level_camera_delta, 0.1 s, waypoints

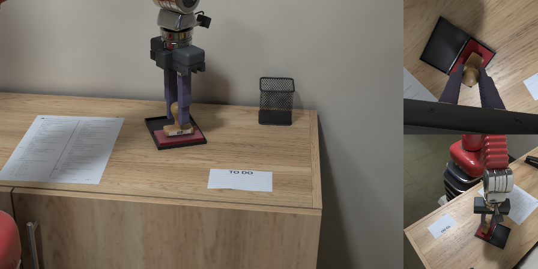R -50 645 1322, 0 100 0, 64 0 -77, 30. Camera 706, 0 46 89, 100 0 0

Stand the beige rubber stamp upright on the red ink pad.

R499505500500500500471
